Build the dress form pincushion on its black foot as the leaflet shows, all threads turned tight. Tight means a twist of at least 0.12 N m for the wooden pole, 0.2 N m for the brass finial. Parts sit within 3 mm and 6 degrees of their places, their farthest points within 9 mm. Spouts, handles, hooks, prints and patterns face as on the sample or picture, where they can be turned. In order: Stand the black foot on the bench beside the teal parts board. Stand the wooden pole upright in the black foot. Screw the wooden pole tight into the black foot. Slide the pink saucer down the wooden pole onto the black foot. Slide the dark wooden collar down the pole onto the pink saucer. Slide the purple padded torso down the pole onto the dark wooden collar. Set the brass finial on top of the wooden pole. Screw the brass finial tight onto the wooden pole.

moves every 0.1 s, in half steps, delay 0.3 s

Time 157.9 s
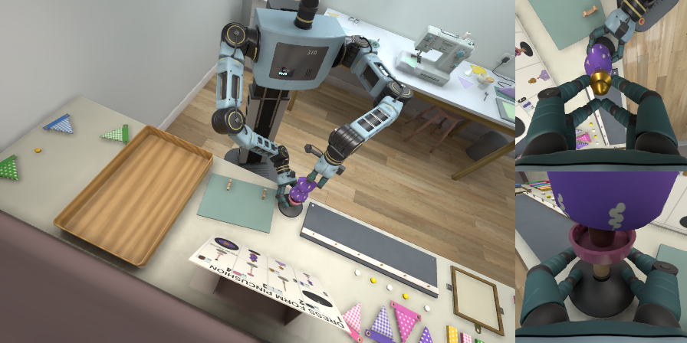C558 R575723351534534412407500464059t519462631i519538631m481539631r481463631e498656395 L578666349500600500554500584024t518519631i519479631m481493627r481507627e633614403

L495502522499350502500i500499500m500489503r500511503
Rm500496500 L489502520499348502500i500501500m500493502r500507502
L485500519502348501500m500496501
Rm500495500 L480500515502348501500
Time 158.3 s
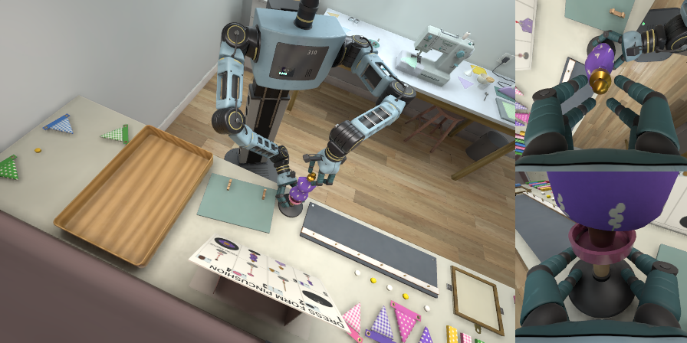C558 R575723351534534412407500464059t519462631i519538631m481539631r481463631e498656395 L579666353501600500482500598036t518526631i519473631m481482629r481518629e635614404

L478500511500348500500
L478500505500348500500m500499500r500501500
L477500499500348500500
Rr500502501 L478500495499348502500
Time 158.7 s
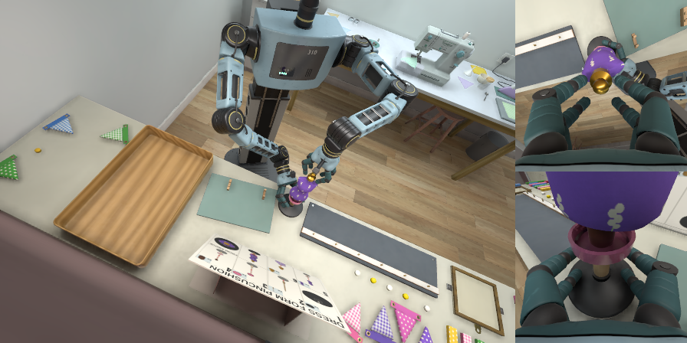C558 R575723351534534412407500464059t519462631i519538631m481538631r481462631e498655395 L578666356500600500421500561036t518526631i519474631m481476631r481524631e636613404

L479500491499350502500
L481502485498348499500
L484502482500348500500
L488502477500348500500
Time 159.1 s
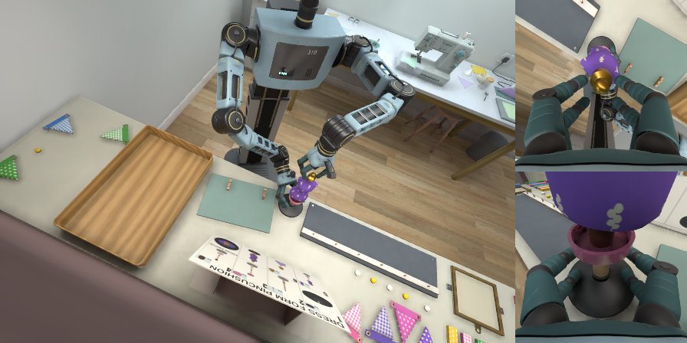C558 R575723351534534412407500464059t519462631i519538631m481538631r481462631e498655395 L573666356500600500404500472035t518526631i519474631m481475631r481525631e633613403

L493500476499348502500
Rm500495501 L499500476499350502500
Rr500503500 L502500476498350499500
L506500477500350500500
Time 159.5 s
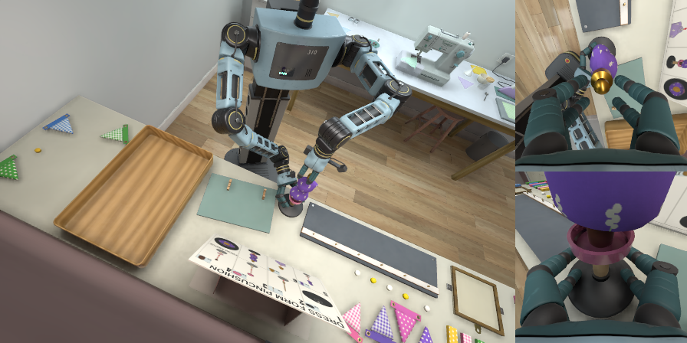C558 R575723351534534412407500464059t519462631i519538631m481538631r481462631e498655395 L571666354501600500447500415035t518526631i519474631m481475631r481525631e629613402

L511500478500348500500
L515500481499348502500
Rm500496500 L520502485499348502500
Rr500504500 L525502489500348500500
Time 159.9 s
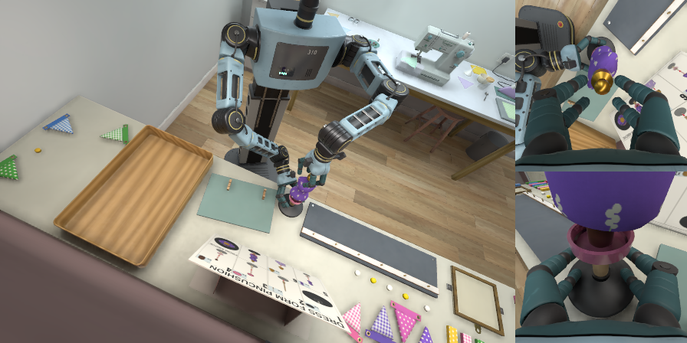C558 R575723352534534412407500464059t519462631i519538631m481537632r481462631e498655395 L571666350501600500537500407035t518526631i519474631m481475631r481525631e626612402

L525502495500348500500
L525500498500348500500e516486506
Rm500496499r500504500 L523500503500356500500e521486507
L516500503500396500500e515492504
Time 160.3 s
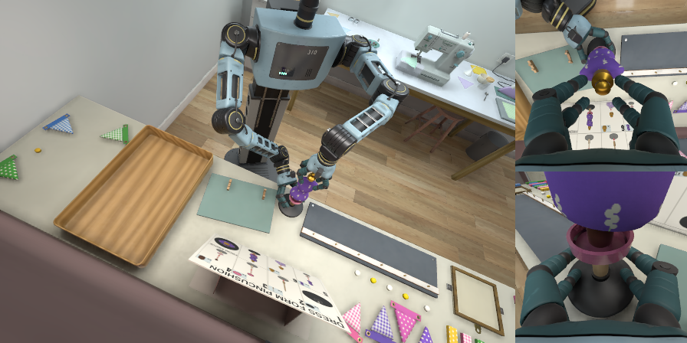C558 R575723352534534412407500464059t519462631i519538631m481537632r481461631e498655395 L573666348500600500594500466035t518526631i519474631m481475631r481525631e627612402

Rr500505500 L509500502500440500500
hold
hold
hold
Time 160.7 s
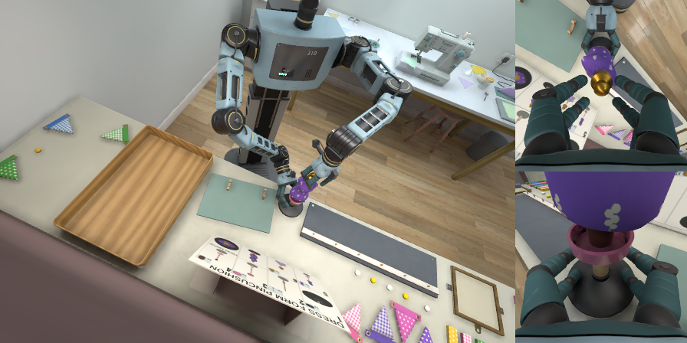C558 R575723352534534412407500464059t519462631i519538631m481537631r481462631e498656395 L576666348500600500593500536035t518526631i519474631m481475631r481525631e630611403

R499518502
Rr500505500
hold
hold
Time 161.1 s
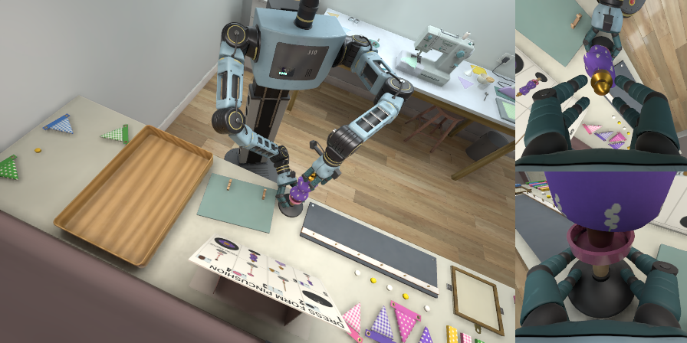C558 R575723351534534412407500464059t519462631i519538631m481538631r481462631e498655395 L577666348500600500586500551035t518526631i519474631m481475631r481525631e630611403

Rm500495501r500505500
L501502498
L503502497
R497518500 L502504494
Rm500494500
hold
L501500498
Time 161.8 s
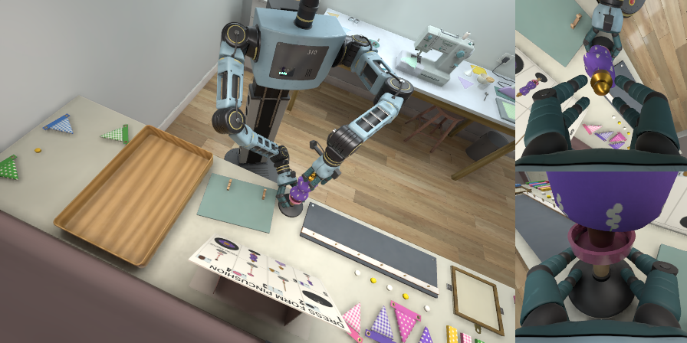C558 R575723352534534412407500464059t519462631i519538631m481538631r481462631e498656395 L577666348500600500586500551035t518526631i519474631m481475631r481525631e630611403

R497516500
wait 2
Rm500494500
hold
Rr500505501
Lt500496500i500504500m500504500r500495500
L501502498500502500500t500490500i500510500m500505500
Rm500493500 L501502498500504500500t500493500i500505500r500495500
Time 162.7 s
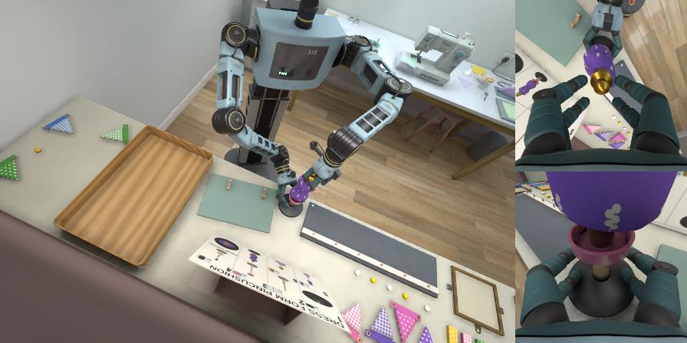C558 R575723352534534412407500464059t519462631i519538631m481538631r481462631e498655395 L577666347500600500586500551035t518526631i519474631m481475631r481525631e630611403

Rr500505500 L500502497500510500500t500501500i500505500m500505500r500495500
L500502497500514500500i500499500m500505500r500495500
L497502497500526500500t500499500i500502500m500501500r500499500
L495502496500542500500t500493499i500508498m500506498r500494498
